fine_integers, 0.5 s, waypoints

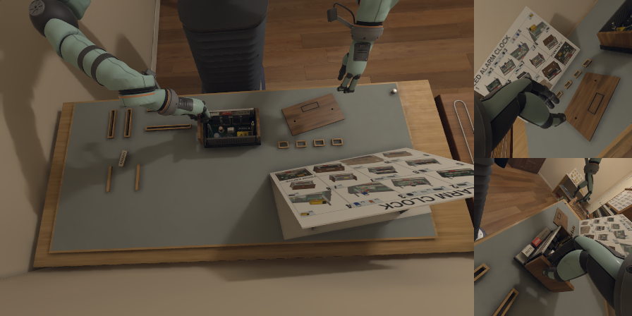R 521 -80 89, 0 0 -100, 0 100 0, 4, tips 12 31 104, 17 47 105, 3 48 105. L 466 322 135, 0 0 -100, -100 8 0, 21, tips 13 -23 105, 18 -56 106, 3 -56 105. Base. Camera 813 46 682, -27 -3 -96, 5 100 -5
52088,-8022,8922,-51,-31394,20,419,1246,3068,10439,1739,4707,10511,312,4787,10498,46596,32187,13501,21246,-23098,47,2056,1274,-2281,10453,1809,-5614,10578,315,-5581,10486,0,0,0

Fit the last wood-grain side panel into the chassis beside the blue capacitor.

51866,-7394,8806,-193,-32201,-441,0,1380,3903,10194,1707,4174,10322,331,4527,10390,46578,32164,13516,21248,-23100,46,2049,1292,-2289,10455,1784,-5683,10566,313,-5587,10482,13,0,0
